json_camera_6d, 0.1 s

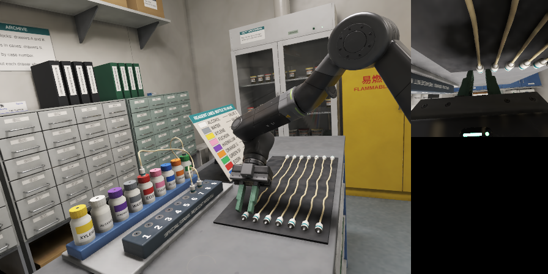R 106 191 657, -28 82 -49, 86 -2 -51, 23. Base. Camera 356, -13 -97 -19
{"arm": {"position": [0.106, 0.191, 0.657], "rotation": [0.432, 0.566, 0.702, 0.858, -0.018, -0.513], "gripper": 0.023}, "base": [0.000, 0.000, 0.000]}

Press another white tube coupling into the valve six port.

{"arm": {"position": [0.107, 0.200, 0.658], "rotation": [0.432, 0.566, 0.702, 0.857, -0.017, -0.514], "gripper": 0.023}, "base": [0.000, 0.000, 0.000]}
